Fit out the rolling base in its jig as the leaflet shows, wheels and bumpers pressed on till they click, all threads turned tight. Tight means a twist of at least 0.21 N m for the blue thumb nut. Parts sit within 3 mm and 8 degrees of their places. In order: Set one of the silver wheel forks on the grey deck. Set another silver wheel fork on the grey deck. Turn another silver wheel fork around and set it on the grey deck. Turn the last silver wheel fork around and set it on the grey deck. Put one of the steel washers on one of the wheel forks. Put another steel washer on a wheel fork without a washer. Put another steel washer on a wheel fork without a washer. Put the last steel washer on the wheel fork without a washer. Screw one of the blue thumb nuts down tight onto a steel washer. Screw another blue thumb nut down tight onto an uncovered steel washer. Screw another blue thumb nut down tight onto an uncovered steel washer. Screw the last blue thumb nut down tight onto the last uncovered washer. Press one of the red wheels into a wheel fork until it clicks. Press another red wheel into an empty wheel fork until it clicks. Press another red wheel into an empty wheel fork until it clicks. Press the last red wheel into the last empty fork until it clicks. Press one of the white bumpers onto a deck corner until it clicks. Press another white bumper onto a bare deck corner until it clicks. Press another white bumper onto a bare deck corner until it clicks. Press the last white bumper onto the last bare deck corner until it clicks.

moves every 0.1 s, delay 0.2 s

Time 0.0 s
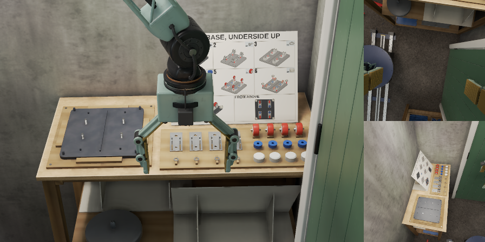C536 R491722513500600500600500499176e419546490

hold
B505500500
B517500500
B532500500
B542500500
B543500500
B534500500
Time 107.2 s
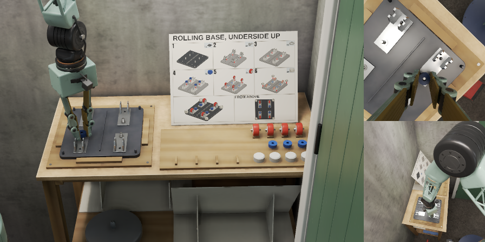C536 R409772624500600500413500451024e395574591

R500500501500541500500
R500500501500529500500
R500500501500513500500
hold
hold
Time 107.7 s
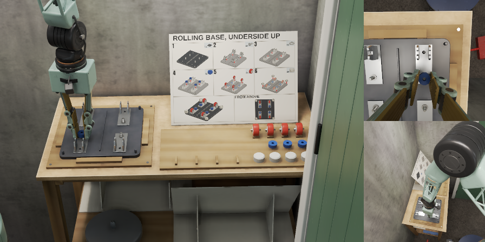C536 R409772624500600500402500518024e395575591

R500500501500499500510
hold
hold
hold
hold
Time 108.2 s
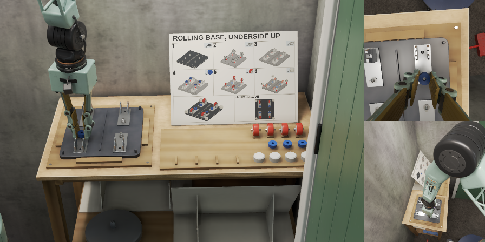C536 R409772624500600500402500521029e395575591

R500500500500488500500
R500500500500472500500
R500500500500461500500
R500500500500458500500
R500500500500459500500
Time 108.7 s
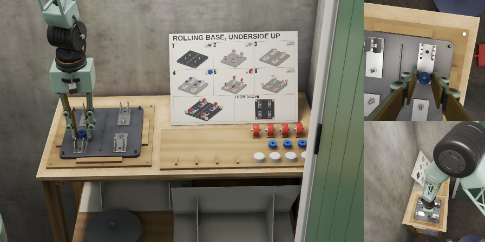C536 R409772624500600500400500495034e395575592

R500500500500459500500
R500500500500459500500
R500500500500459500500
R500500500500459500500
R500500500500459500500
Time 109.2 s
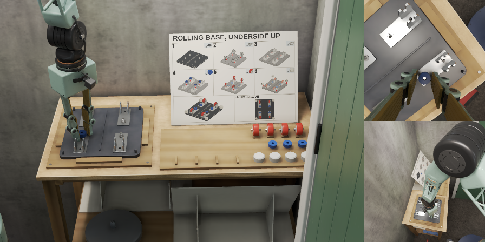C536 R409772624500600500431500427034e395575592

R500500500500459500500
R500500500500459500500
R500500500500459500500
R500500500500459500500
R500500500500459500500
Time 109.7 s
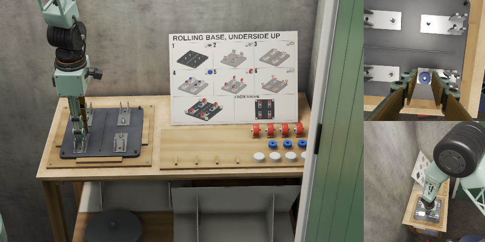C536 R409772624500600500500500400034e395575592

R500500500500459500500
R500500500500459500500
R500500500500459500500
R500500500500459500500
R500500500500459500500
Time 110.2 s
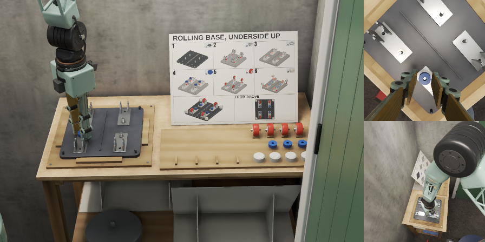C536 R409772624500600500568500427034e395575591

R500500500500459500500
R500500499500459500500
R500500499500459499500
R500500500500459499500
R500499501500459500500
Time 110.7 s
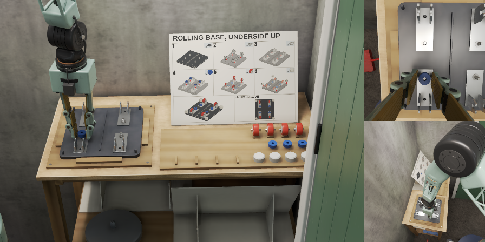C536 R409772624500600500600500494034e395575591

R501500500500459500500
R500500500500459500500
R499500500500459500500
R500500500500459500500
R500500500500459500500
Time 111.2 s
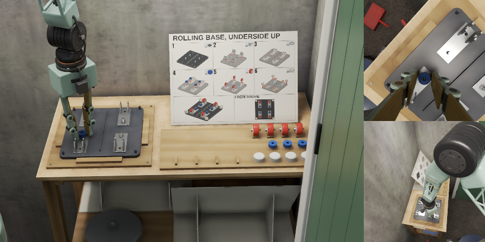C536 R409772624500600500581500558034e395574591

R500500500500460500500
R500500500500459500500
R500500500500459500500
R500500500500459500500
R500500500500459500500
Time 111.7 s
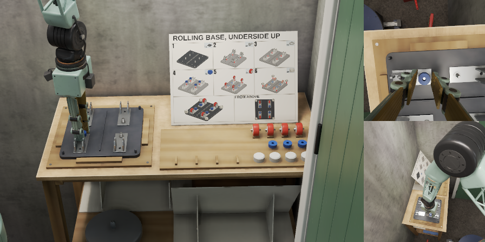C536 R409772624500600500512500599034e395574591

R500500500500459500500
R500500500500465500500
R500500500500481500500
hold
R500500500500500500500
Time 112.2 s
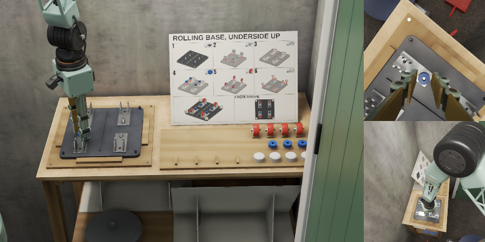C536 R409772624500600500446500584034e395575591

R500500500500500500480
hold
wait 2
R500500500
hold
R500500500500507500500
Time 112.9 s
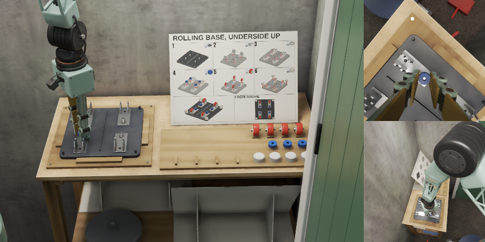C536 R409772624500600500445500584025e395575591

R500500500500522500500
R500500500500535500500
R500500500500540500500
R500500500500541500500
R500500500500541500500
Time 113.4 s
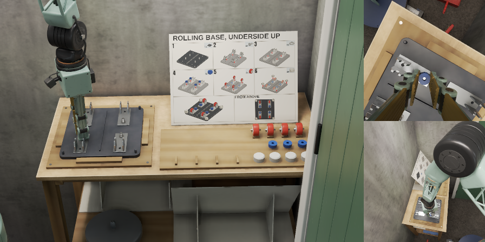C536 R409772624500600500464500593024e395575591

R500500500500541500500
R500500500500541500500
R500500500500541500500
R500500500500542500500
R500500500500541500500
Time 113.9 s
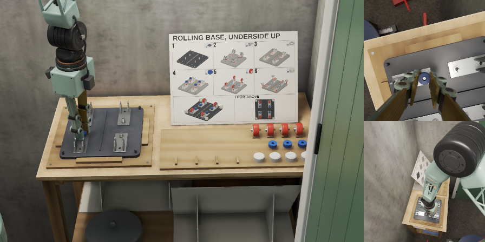C536 R409772624500600500544500590024e395575591

R500500500500541500500
R500500500500541500500
R500500500500541500500
R500500500500541500500
R500500500500541500500
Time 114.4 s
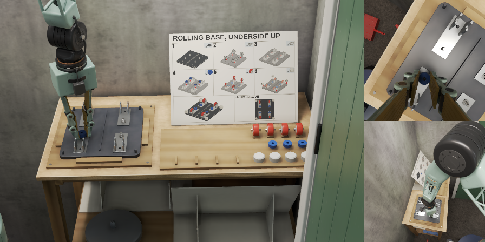C536 R409772624500600500591500542024e395575591

R500500500500541500500
R500500500500541500500
R500500500500541500500
R500500500500541500500
R500500500500541500500
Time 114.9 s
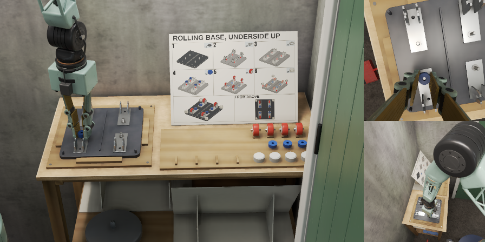C536 R409772624500600500592500461024e395575591

R500500500500541500500
R500500500500541500500
R500500500500541500500
R500500500500541500500
R500500500500541500500
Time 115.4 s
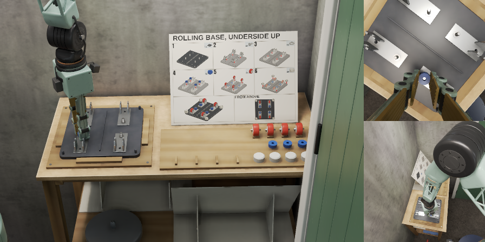C536 R409772624500600500547500412024e395575592

R500500500500541500500
R500500500500541500500
R500500500500541500500
R500500500500541500500
R500500500500541500500
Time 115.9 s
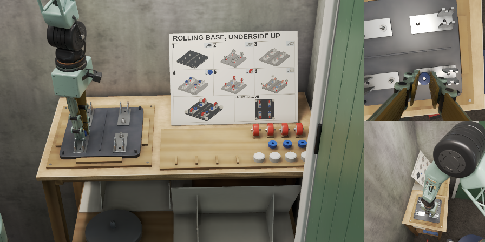C536 R409772624500600500467500406024e395575592

R500500500500541500500
R500500500500542500500
R500500500500541500500
R500500500500541500500
R500500500500541500500
